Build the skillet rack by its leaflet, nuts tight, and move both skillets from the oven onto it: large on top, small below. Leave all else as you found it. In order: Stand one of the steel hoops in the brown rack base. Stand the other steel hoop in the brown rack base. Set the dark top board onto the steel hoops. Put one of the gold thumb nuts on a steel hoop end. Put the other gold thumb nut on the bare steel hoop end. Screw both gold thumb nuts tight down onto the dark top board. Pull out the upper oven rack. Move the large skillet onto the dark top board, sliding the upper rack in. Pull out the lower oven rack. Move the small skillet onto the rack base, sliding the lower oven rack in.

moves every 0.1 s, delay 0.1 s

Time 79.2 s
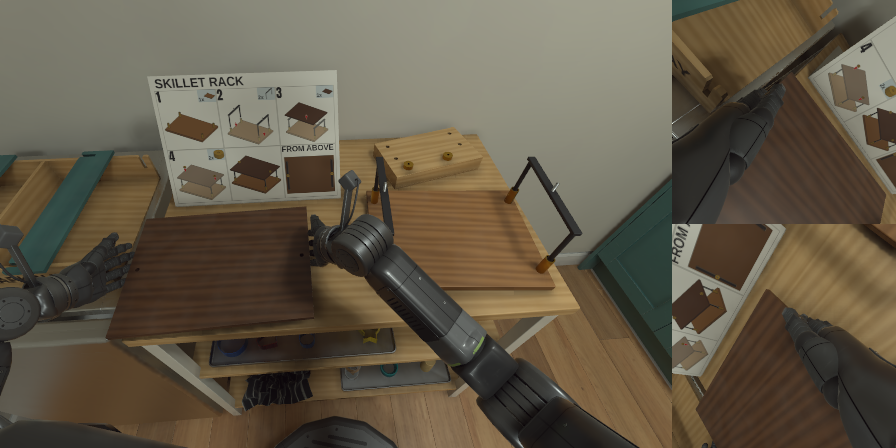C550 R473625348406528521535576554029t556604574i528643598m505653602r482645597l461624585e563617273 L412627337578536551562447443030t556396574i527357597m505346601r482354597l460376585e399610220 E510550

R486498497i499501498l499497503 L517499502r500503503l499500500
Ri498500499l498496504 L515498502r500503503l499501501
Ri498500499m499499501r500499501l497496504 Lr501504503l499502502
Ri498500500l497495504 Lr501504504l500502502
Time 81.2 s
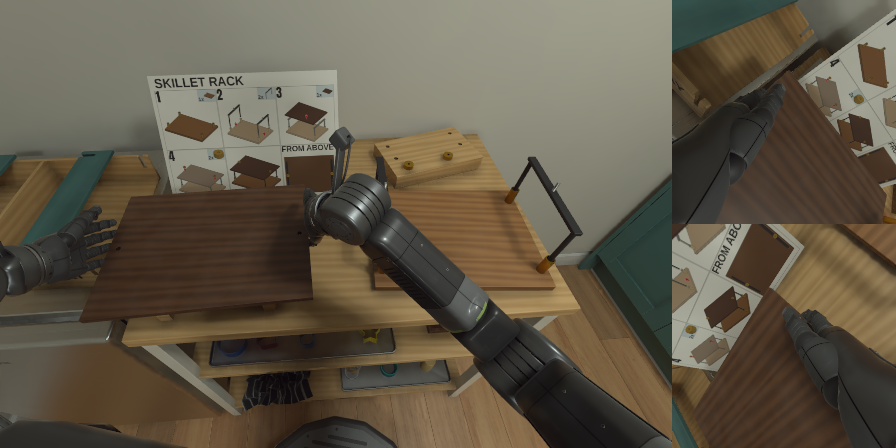C550 R472601348407531522538575554030t556604574i528644595m505653601r483646596l459625582e563608284 L413603337576538552564447444031t556396574i527357597m505345600r483354596l460376583e391605225 E510550

R490447496i498497504m501493507e497473525 L512450501m501512513r502506507l501507507
R494445497i498497504m501493507l502493507e496473523 L516448501m501513513l501506507
R500447497m501493508l502493508e504470522 L523450502m501512512l500506507
R516462499i497497504m501493508r500494506e518479513 L539464506501504496500m501512512l500507507
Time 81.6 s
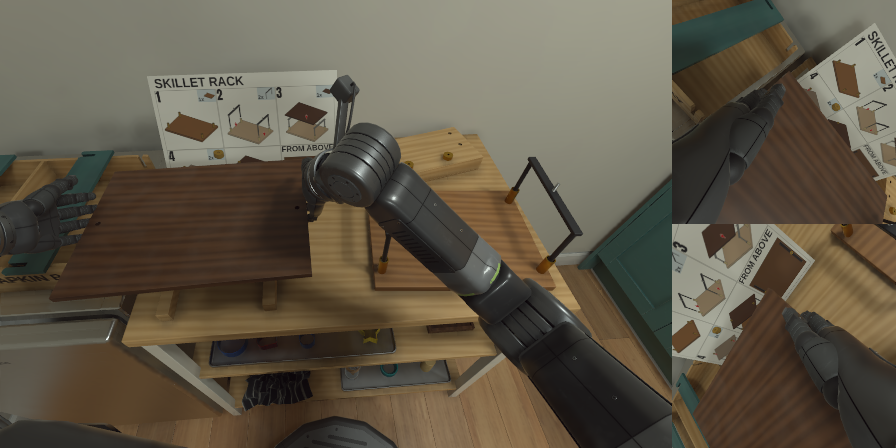C550 R474584348408531522538575554030t556604574i528644596m504653602r483646597l460623584e566595294 L415586337576538553565447445030t556396574i527357597m504345601r483355597l460376584e384598233 E510550

R533477502500499506500e528492501 L555479509m501513512l500507508
R543489504m501494507r500494506l501493508e532503491 L566491511501505496500m501513513
R546494505499499506500i497497504r499495505e533506486 L569495511m501513513r502506507l501507508
R544496505499499506500e527510483 L567497511501505495500m501513513
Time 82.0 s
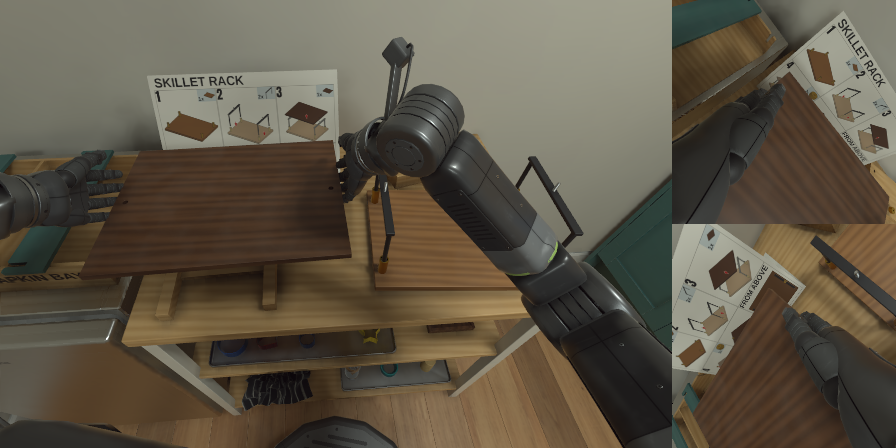C550 R493579351408531524539575553030t556604574i528644596m505654602r483644598l460624584e580592293 L434581342577539551564448443030t556396574i527357597m504346601r482355597l460376584e376590247 E510550

R541496504m501494506e524511482 L565498510e487463546
R535497503500499506500i496498503m501494506r499495506l502492509 L558498508r502506506e491463547
R527497501 L550498505m502514513l500508508e504488543
R525496501500499507500m501493507r500495506l502491509 L546498505e523525542
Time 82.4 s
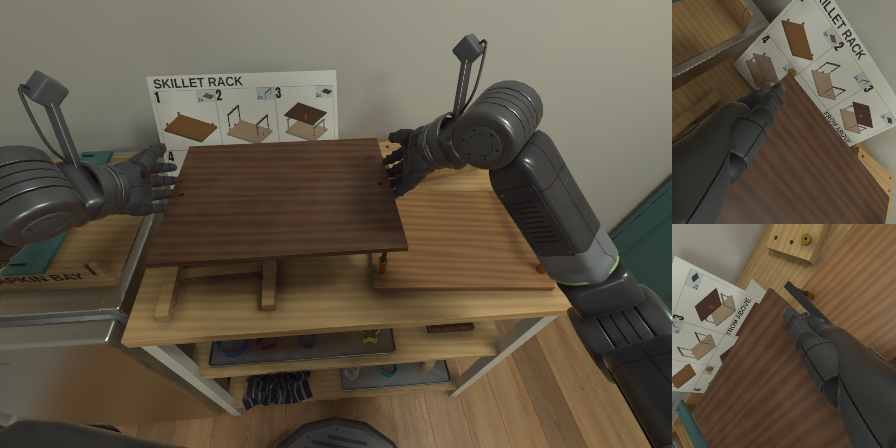C550 R514579355408532525540575553030t556604574i527644597m504653602r482645598l460624584e591594286 L455581346577539550563448443030t556396574i527357597m504347602r483356598l460377585e373576265 E510550

R530496502 L553497506501504495500e543551549
R538497504499499506500i496497503r500495505 L562497508501505495500
R544497505499500506500l502492508 L568496510502505495500
R545497505 L569497510502505495500r501504504
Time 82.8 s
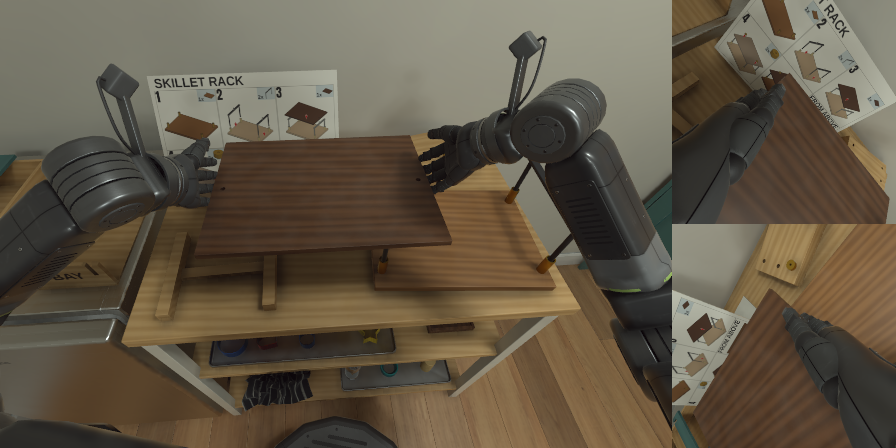C550 R531579357409531526541575552029t556604574i527644597m504653603r482644599l460622585e602593280 L472581350578539549562448442030t556396574i527357597m504347602r482356598l460378586e391592286 E510550

R544497505i496498502l502492508 L569497509
R543496505500499506500i496497502 L567497508501505495500m502512512e559515536
R542496505500500506500i496497503 L566496508e556509531
R541496505i496496503r499497503 L566496508l500506506e555506526
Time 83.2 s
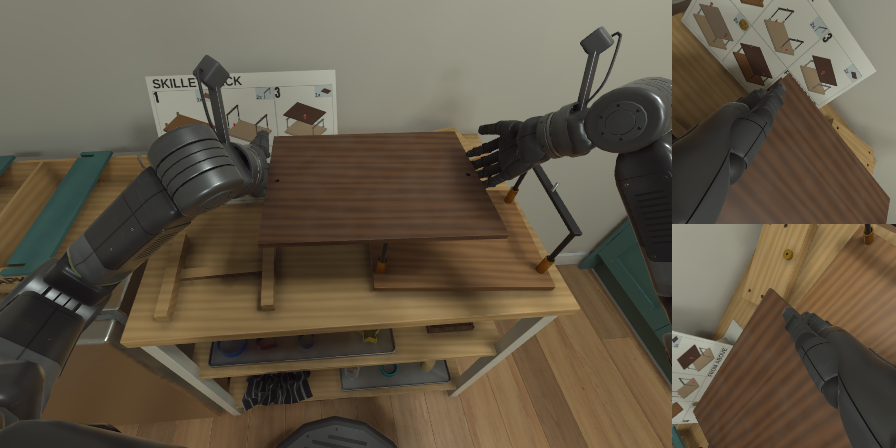C550 R553579361409531528542575551029t556604574i527644596m504653602r482644599l460622585e610590273 L494581355579539547561448440030t556396574i527357597m504347602r482356598l460378585e412598301 E510550

R542497506500500506500i496496504 L567497508501504495500e556505522
R542497507l502492509 L566497509501505495500m502513512e554502518
R541497507i496496504 L565497509r502504505l501506507e552500514
R541496507500499506500l502492508 L565496508m502513512e551498511
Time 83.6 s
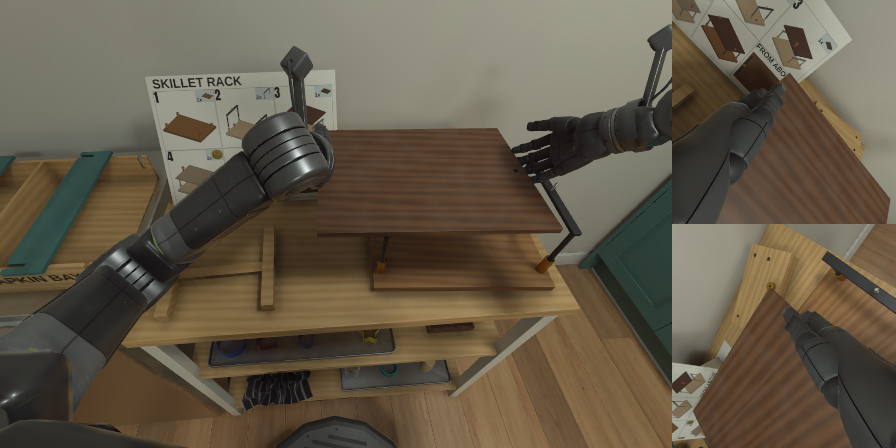C550 R578579364410531529542575551029t556604574i527643596m504653602r482643599l460623585e615587269 L519582360580540545560448439030t556396574i527357597m504346602r482355598l460377584e432597310 E510550

R539496507500500506500r500497503l502492508 L563497507501504494500r502504504e548496508
R534498506 L558498506e543496505
R522501505l503492508 L547501504
R510504503r500499502 L535504501501504495500
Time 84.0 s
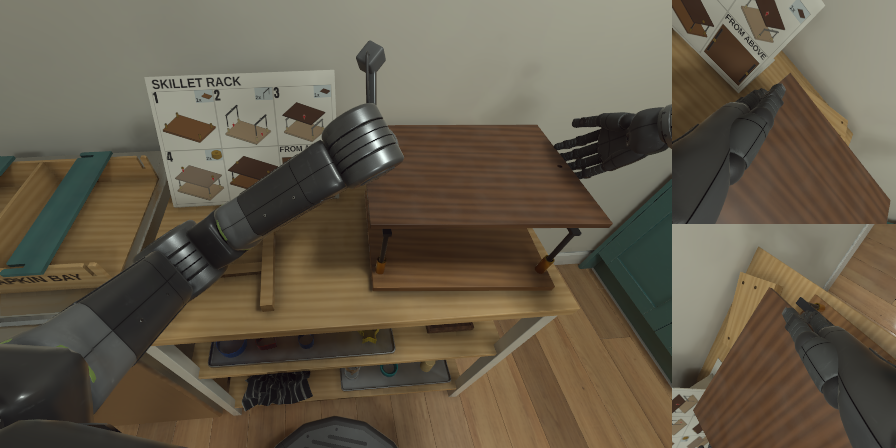C550 R595580367410531531543575550029t556604574i527643596m504653602r482643599l460622585e618582269 L535582363580539544559448439030t556396574i527357597m504347602r482356598l460376584e448595313 E510550

R497509501i496497504 L522508499r502503504
R489511500i495495506l503493508 L514511497
R485508500500499506500i495496505 L510508496
R485502500m502495507r500498503 Lm502512511r502503504
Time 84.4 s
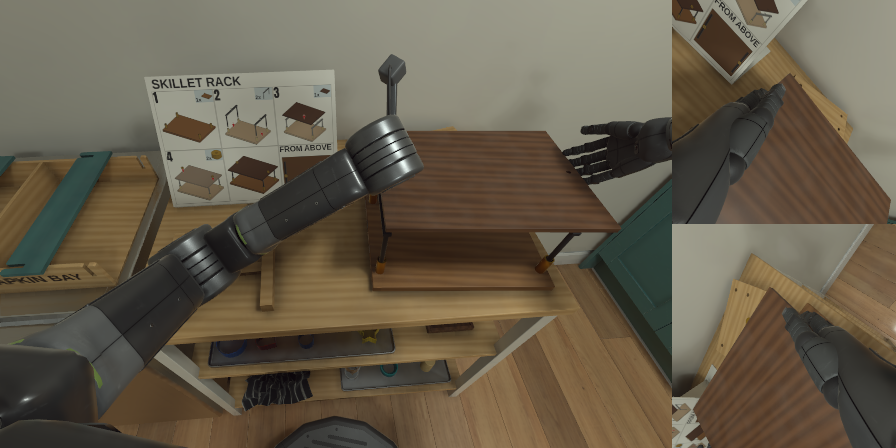C550 R598585367410531531543575550030t556604574i527644596m504653602r482645597l460623585e618584268 L538588364581539544559448438030t556396574i527357597m504347602r483355598l460377585e450597312 E510550

Ri495496505l502493508
Rm502495506l502493507 Lr502503504
Rm501491510r500495506 Lr501502503
R483498499501498506500m501494507r500494506l502493507 L509498495503503494500r501504504
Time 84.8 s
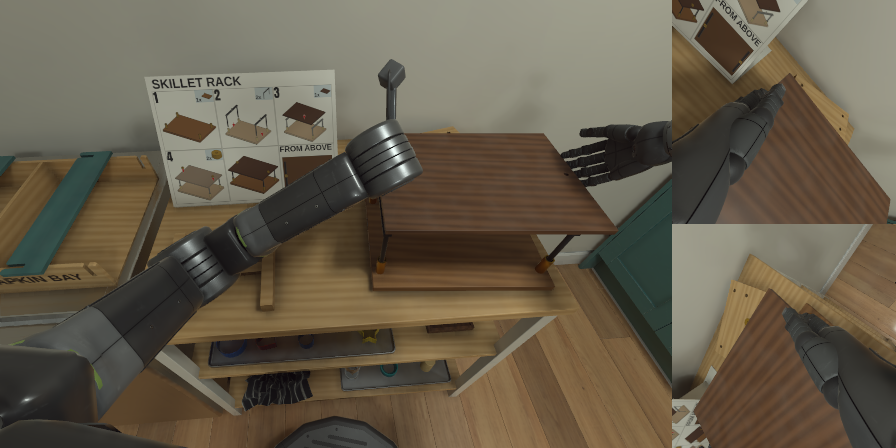C550 R598585367410531532543575550030t556604574i526643598m505654602r482646597l460622586e618584267 L538588364581540544559448438030t556396574i527357597m504347602r483354597l460377585e450597312 E510550

R481502498503497506500i496497503m501490510r500494506l502493507 L507501493505502495500
R480504497504496506500m501494506 L507503492505502495500
Ri496498503m501491509r500498501 Lm502512511r501505505l500506506
Rm501494506r500499500l502494506 Lr501504504
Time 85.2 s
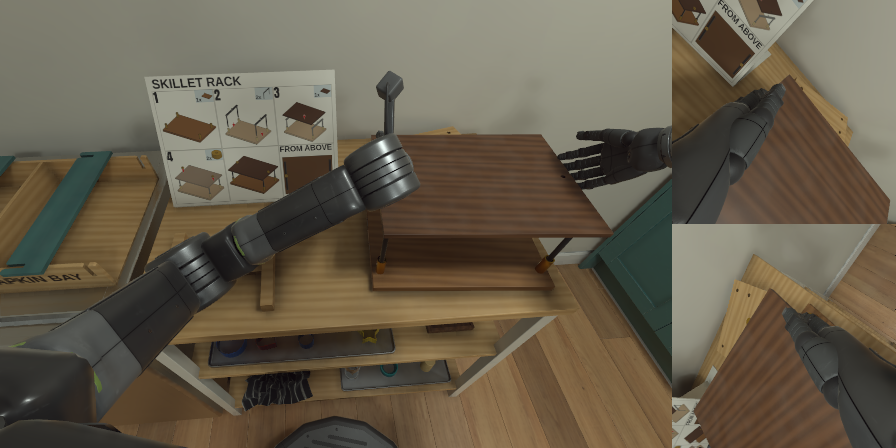C550 R597587367410530532543573553030t556604574i527644597m504653602r483644599l461622586e618586265 L537590363580538546560451437029t556396574i527357597m504348603r483354597l460378586e448599310 E510550

R484496499500498506500i496497503m501495505 Lr501505505
R484498499i496497503 L510497496m502511511r501504503
R485500499i496497503r500500501l501493508 L510499496r501505504
R485501500m501493507 L510501496m502510510r501504502l500504504
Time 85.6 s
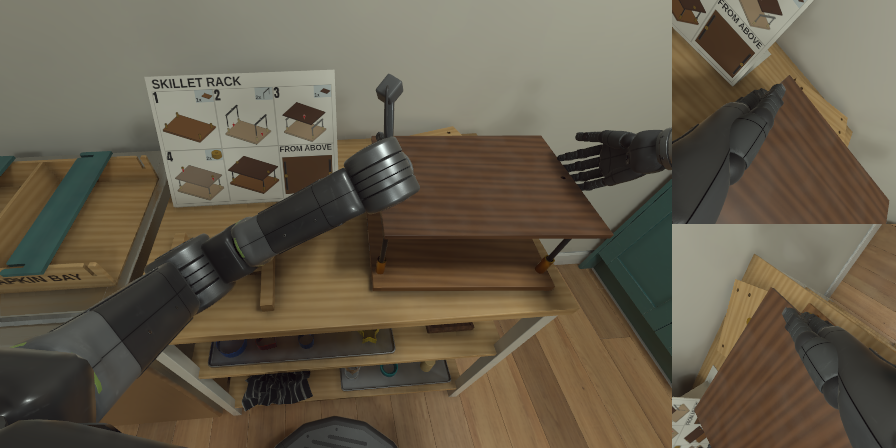C550 R597588367410529532543573553031t556604574i527645596m504654600r482645596l461624584e618587265 L537590363580538546560451437029t556396574i527357597m504348604r483355598l460379587e448599310 E510550

R485502500 L510502496m502509509r501505503e500503498
R485504500m501493507r500498503l501492509 L509503496m502509509r501503501l500504504
R485505500i496496504m501493507r500497503 L509504497r500503501
R485506501m501493508 L509504498r500502501
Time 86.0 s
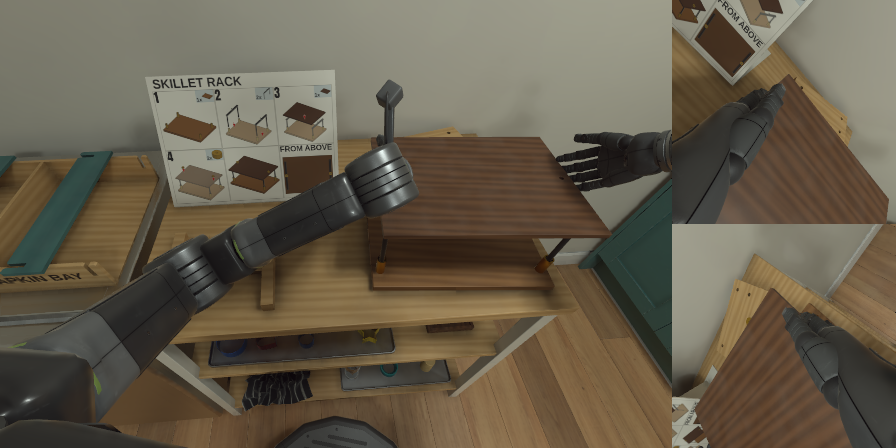C550 R597589367410530532543572554030t556604574i527644596m505653602r483645598l462623585e618587266 L537591363580537547560452436030t556396574i527357597m506346602r483357598l462377585e448599311 E510550

Ri496496504m501494506l499493507 Lm500510510l498505505
Lm499510510r499500500
Rm501494507r500499501l499493506 Lr500501501l498505504
Lr500499500
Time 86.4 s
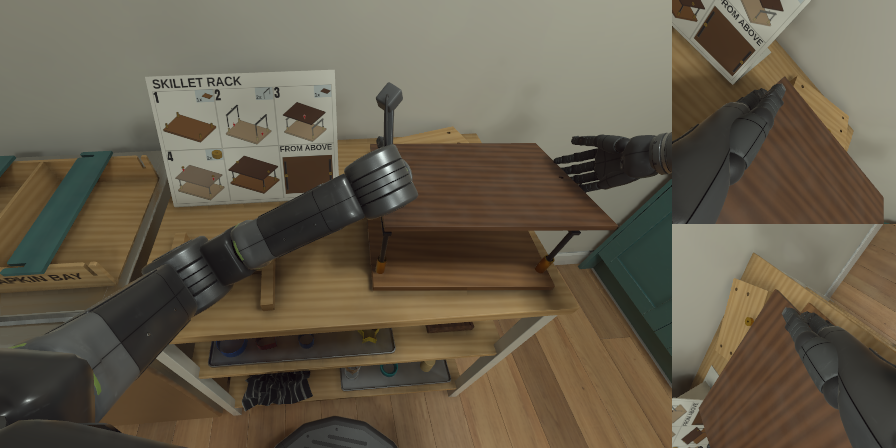C550 R597590367410529532543573554030t556604574i527644596m504653602r482643599l461620588e618588265 L538592363581538546559451436030t556396574i527357597m505346601r482358598l460380587e447599310 E510550

R486499499i496496505l499495504 Lr500500502l499504504
R487497499 L508497497r500499501
R487494499r500500501 L508495497m501511511r501501502
Ri496498502l500497503 L508494497r501502503l500502503
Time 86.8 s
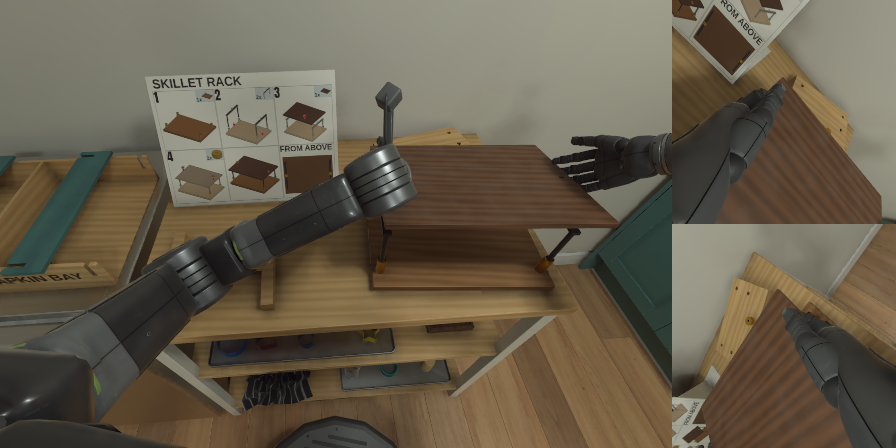C550 R596590367410529532542573553030t556604574i526642599m504655600r482644598l460619589e618588265 L537592363581537545559451436030t556396574i527357597m504346601r482356598l459380588e447599310 E510550

Rr500500501 Lm501512511r501502502
R486495499r500499501l500498502 Ll501502502
Ri497498501m502491510l500498502 Lr501501501l501501501
R486496499i497499501l500499502 Lm502511511r501500501l501500501
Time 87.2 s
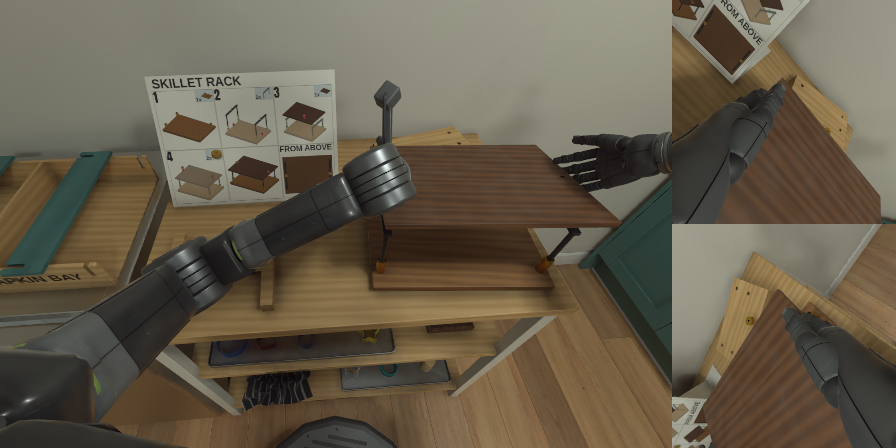C550 R596589367410529532542573553030t556604574i526642598m504655600r482646596l460620588e618587265 L537591363581537545559450436030t556396574i527357597m503346601r482356598l459379587e447599310 E510550

Ri497499501l500499502 Lm502512512r501500501l501500500
R487496499l500499502 L509495497
R486493499i497499501r500498502l500498502 L509493497l502504505
R485492499m502490511 L509492497m502511511l502503503
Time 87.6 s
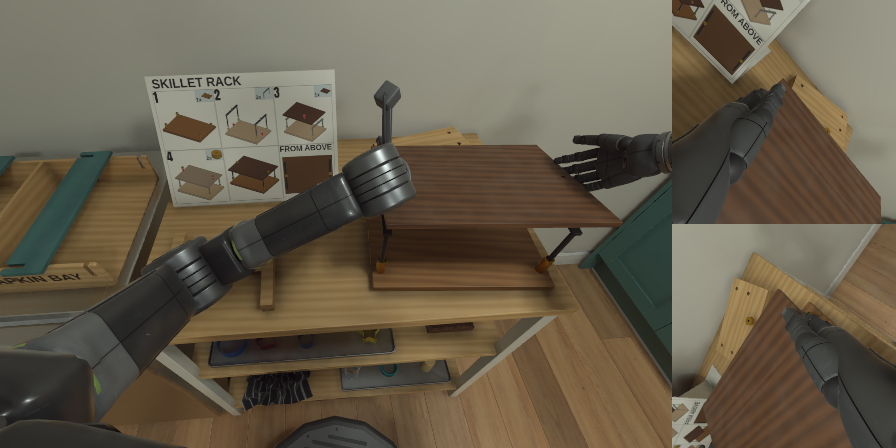C550 R597588367410529532542573553031t556604574i526643597m504656599r482646596l460623585e618587265 L537591363581537545559450436029t556396574i527357597m504348603r483356599l460377585e447599310 E510550

Ri498499501m502489511r501498503 Ll502506506
Ri498499501m502489512 Lm502510510r500500499l501502502
Rm502487513r501497504 Ll501505505
Rm503487514r500497504 Lm502509509r499499499l501501501
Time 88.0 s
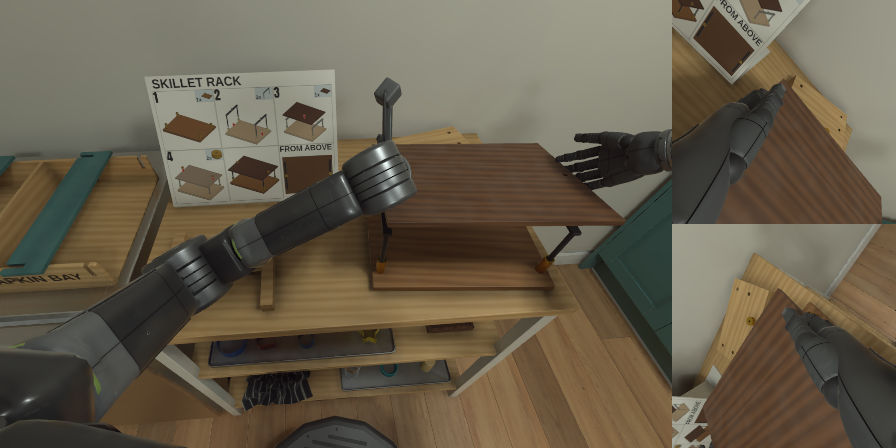C550 R597588367410529532542573553031t556604574i526643597m504656599r482648594l460623585e618587265 L537591363581537545559450436029t556396574i527357597m504348604r483356598l460378586e447599310 E510550

Rm503486514 Lm502509508l501501500
Rm503486514r500496504l500497504 Lm502508508l500501500
Rm502485515 Ll500502500
Rr500496505 Lm502508508l501505504
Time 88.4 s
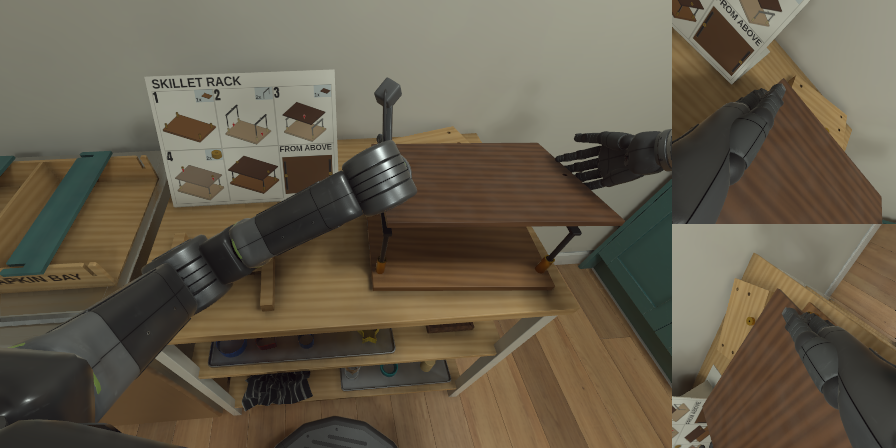C550 R597588367410529532542573553030t556604574i526643598m504655600r482645597l460623585e618587265 L537590363581537545558450436030t556396574i527357597m504347602r482355598l460376584e447599310 E510550

R486497499501498505500i498500500r500496505 L509496497502502496500r500499499l501504503
R487497498503498505500m503485514 L508497496504502496500l500501500
R486497497505498505500i498501499r501496504l500498503 L507497494506502496500m503511511r501501501l500499499
R485498496506498505500m503486514 L507498493506502496500m503512512l500499498
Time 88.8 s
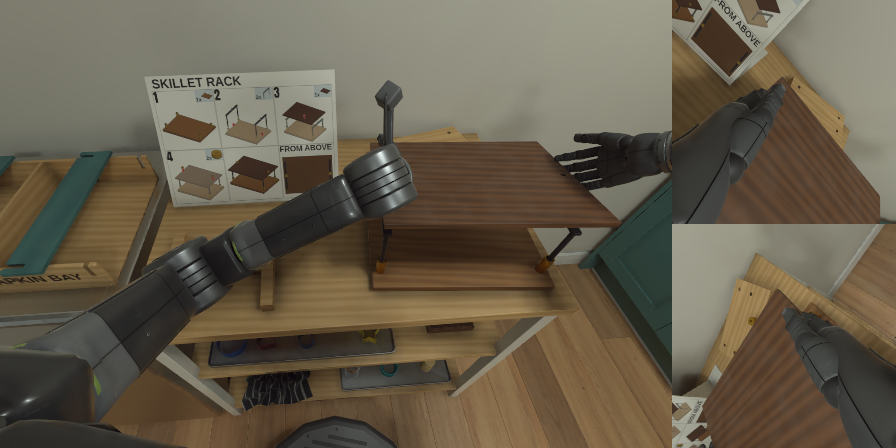C550 R596588366410527533542572556029t556604574i527642599m504653602r482644598l460623585e618588263 L537591362581535547559453434031t556396574i527357597m504345600r482352594l460377584e447600309 E510550

R486498495506498505500i498502498m502486514r501497503l500498502 L507498494506502496500l500501502
R486498495506498505500l501497504 L507499494506502496500m503513513r501503504
R486498496506498505500i497503497m502486514 L507499494507503497500m503514514r501505505l500503504
R486498496506497505500l501498502 L507499494507503497500m503514514r501505505l500503504
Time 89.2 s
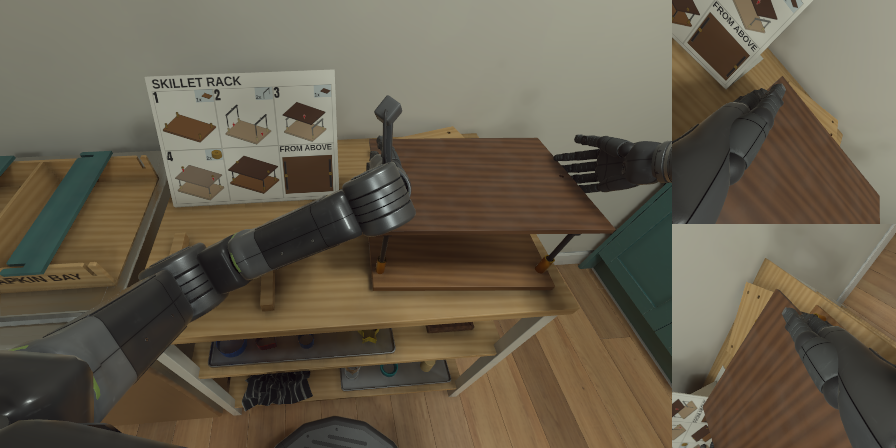C550 R596589365409524535542567561029t556604574i527642599m505654601r483644599l460624584e618591260 L537591361581532550559458431031t556396574i527357597m504345600r482353595l460377583e445602308 E510550

R486498496506497505500i497503496m502485514r500499502l500497504 L507498494507503496500m503514514l500503504e498502498
R486498496505497505500r500499501 L507498494506503496500m503515515r501504504l500500501
R485498497504498505500i497503496 L508498494506503497500r501504504l500501502
R486498498503498504500i497504495l500497503 Lm503515515r501504505l500502503
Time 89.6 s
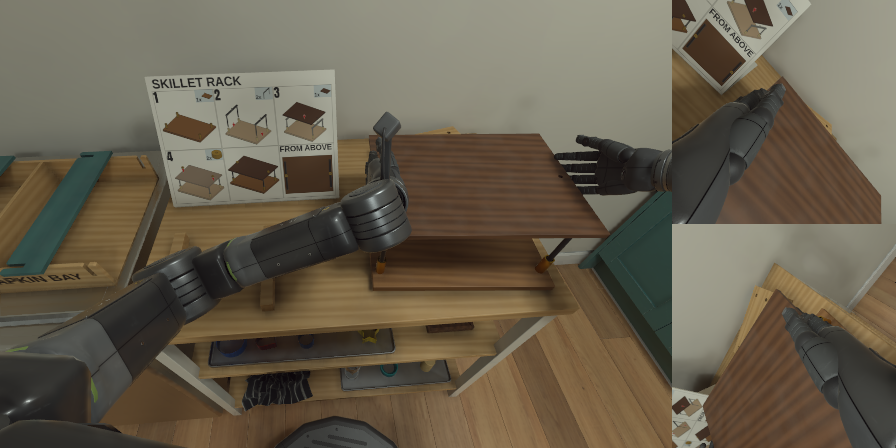C550 R596589364409521536541563566029t556604574i527642598m504653602r482644599l460624585e618594257 L537592360581528552559464428030t556396574i527357597m504345600r482356597l460376583e443602307 E510550

Rr500499501
Lm503516515l500504504
Rl501497503 Lr501503503l500504504
Ri498501499m501488512r500502498l501497502 Lr501502503
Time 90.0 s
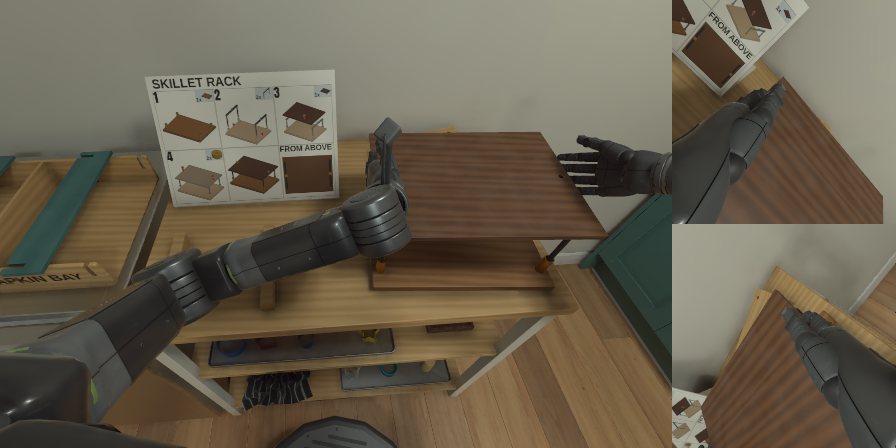C550 R596589364410522537542562567030t556604574i524646593m506651604r482643600l460623586e618594256 L536592360580528552559465427030t556396574i527357597m505346601r483356598l460378586e443603307 E510550

Ri500501499m501488511l501497501
R485496499i502498503m500489511l500498501 Ll501502503
Rm500489511l500498500 Lr501503503
Ri503497504 Ll501501502
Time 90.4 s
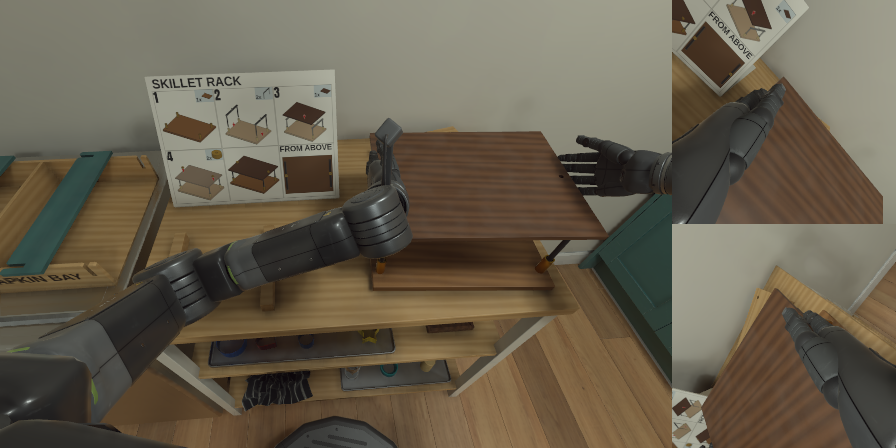C550 R596589364410521537542562566033t556604574i526647592m506655600r482646596l461621585e618594256 L537592360580528553559465428030t556396574i527357597m505347602r483356598l460378586e443603307 E510550

Ri502495506m499486514l499500499 Lr500502502
Rl499502498
Ri500495506m499485515r500498503l499502497
Ri498496504r500497503l500499501
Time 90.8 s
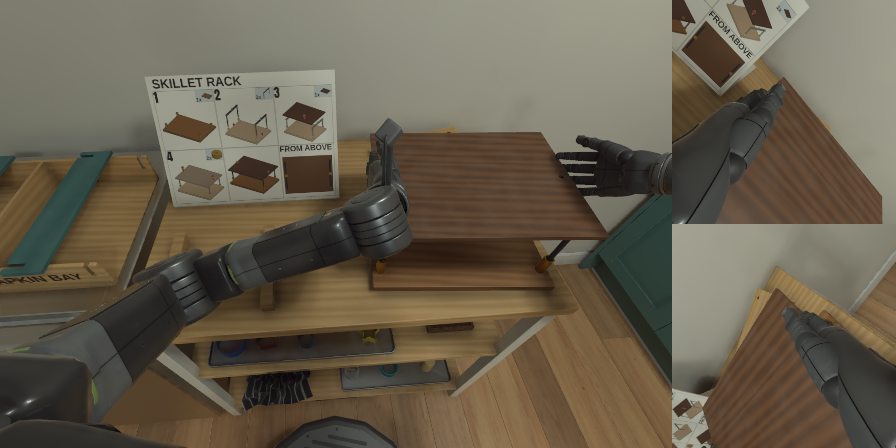C550 R596589364410521538542562566031t556604574i529643597m505656599r482647595l460623583e617595256 L537592360581528552559465428030t556396574i527357597m505347602r483356598l460378586e443603307 E510550

Ri498498502m499484516 Lm502515514
Rm499483516r501495505l500500501 Lr500501501l501502502
Ri498498502m499483517r501497504l500500501 Ll501501502
Rm499483517r501497504 Lm501515514
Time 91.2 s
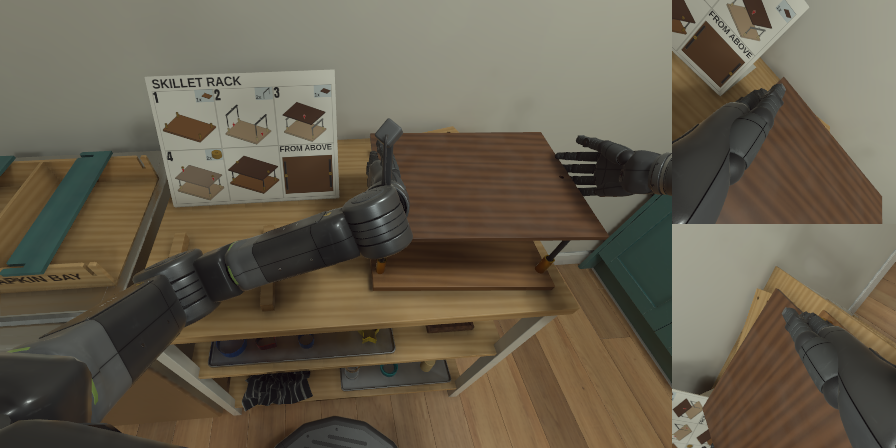C550 R596589364410521538542562566030t556604574i528643597m504655600r482645597l460623584e617595256 L537592360580528553559465428030t556396574i527357597m505347602r483356598l460377585e443603307 E510550

R487497499499496505500i497498502m499483516r502497504l501499502 L508496498500504496500
R487498500498496505500m499482517 L508496500498504496500l501503504
Rl501500501 Ll502504505
Ri497498502m500482516l501500501 Lr499500500l502505505
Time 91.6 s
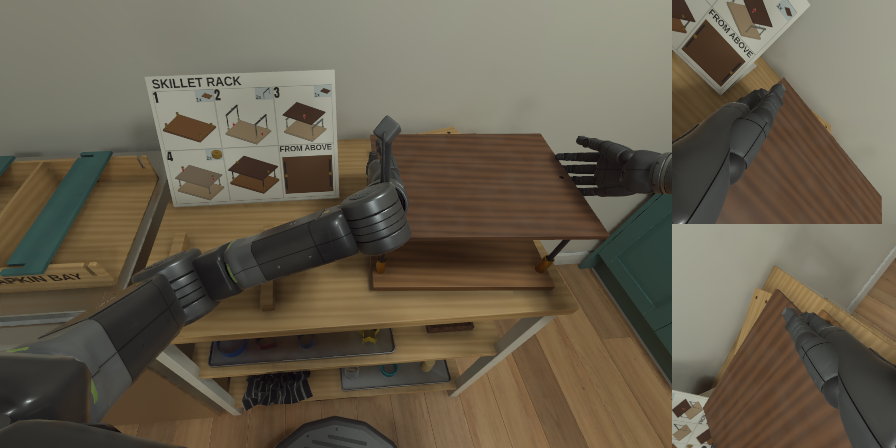C550 R596590364410521537542563565029t556604574i528642598m504654601r482645597l460623584e618594257 L537592361581529551559463428029t556396574i527357597m504347603r483356598l460376585e443602307 E510550

Ri496498502l501499502
Rm500482516l500498503 Lr500499500
R486498499m500482516l500498502 L509497497l500501501
R486500499i496499502m500484515l500498502 L509500497m502515514
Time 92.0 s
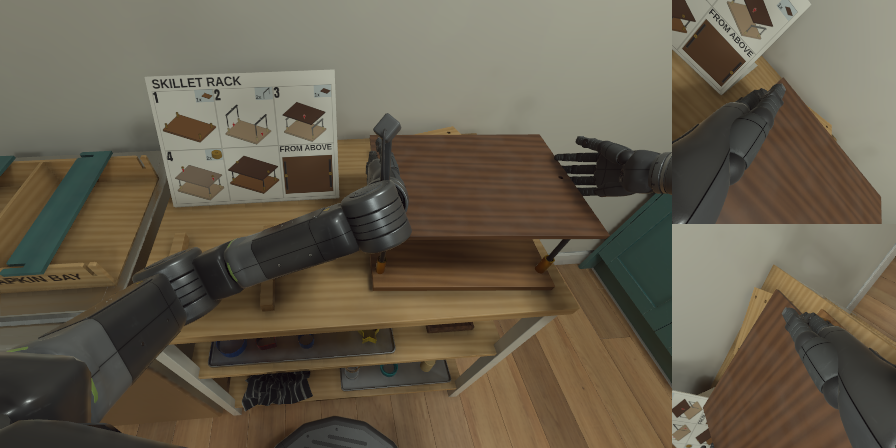C550 R596590364410521537542563565028t556604574i527641598m504652602r482644598l460623585e618594257 L537592361581529552559463428030t556396574i527357597m504346602r482354596l461378586e443602307 E510550

R486502499l501498503 L509502497r500500499
R485502499i496500501 L508502497r500501501l500501501
R485503499i496501499m501483516l500499502 L508502497r501500500l500502502
R486503499i496501499r501498502l501497504 L508502497r500501502
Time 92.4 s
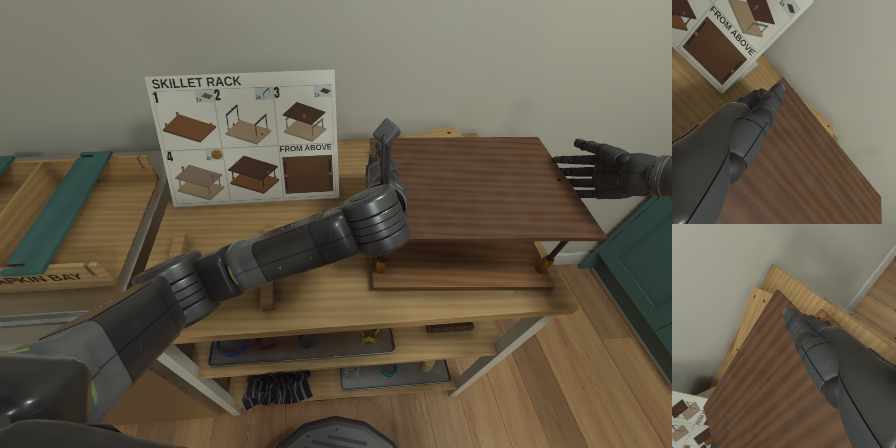C550 R596592364410522537542563565028t556604574i527641600m503653602r483644598l460624584e617595257 L537594361581529552559463428030t556396574i527357597m504346601r482354596l460378585e443603306 E510550

R486501499499497505500i496502498m501484515l501496505 Lr500501502
R486499499i496501499r500499501l501496505 Lm503516515r500503503l501503503
Ri497502497l501496505 Lr501504504
Ri497503496m502484515 Lr501505505l501502503
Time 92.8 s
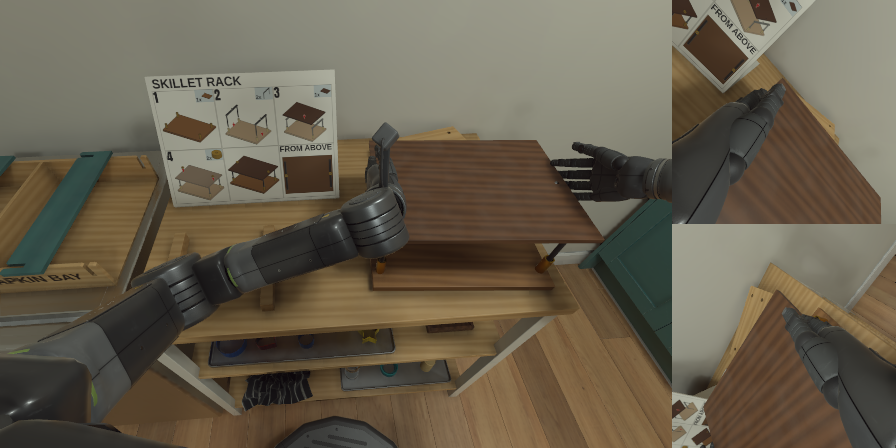C550 R596593364410522537542563565028t556604574i527641599m503653603r483644598l460623585e617595256 L536595361581529552559463428030t556396574i527357597m503347602r482353595l461380587e443604306 E510550

Rr499500501l501495504 L510496496r501506506
Rm502485514 L510497496r501506506
R486500499501497505500i497503496r499500501l501497502 L511500495m504515513r500503502l500500501
R486503498i497503496r500499502l501499500 L511502495502504496500r501507505l500499499
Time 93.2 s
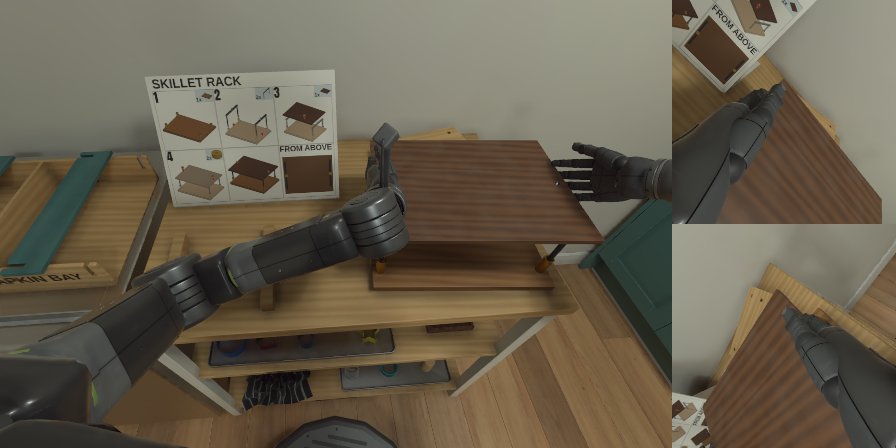C550 R596594364410522537542563565029t556604574i527642598m504654601r482647595l460621587e617595256 L537596361580529552560463429029t556396574i527357597m504348604r483355597l460378586e443604306 E510550

R486504498502496505500r500497503l501501499 L511503495m503514512r500503501
R486502498i497503496 L510502496502504496500m503513511r500505503l500501501
R486501499m503483517r500497503l500502499 L509500497r500498497
R486499499500497505500m503482517r500496504 Lr500497498
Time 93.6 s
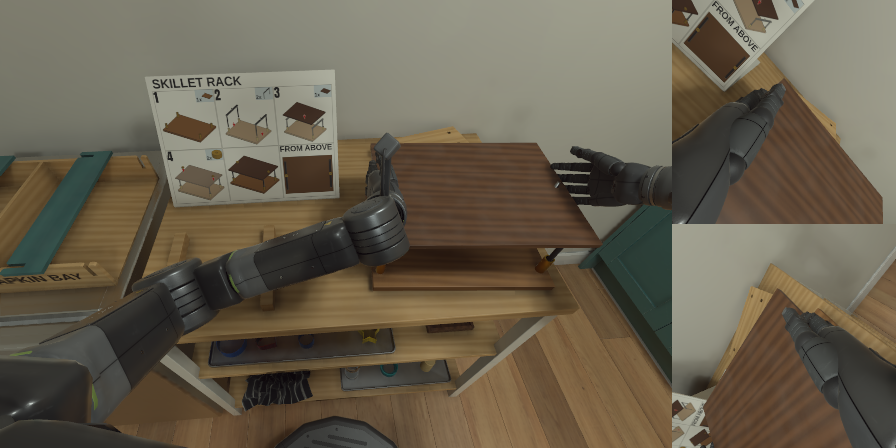C550 R596595364410521537542562567031t556604574i527644596m504656599r482646596l461624584e617597255 L537598361581528552559464428029t556396574i527357597m504348603r483358599l460376585e443605305 E510550

Rm502481518r500496504 Lm503512511r500496497
Ri496501499m502481518r500496504l500498503 Lr500498499
Ri496502498m502481518r500496504l500497503 Ll500501501
R492498499m502481518r500496505l500497503 L504497497m503513512
R499498499i496502498m502481518l500497503 L497496497l500501501e495509491
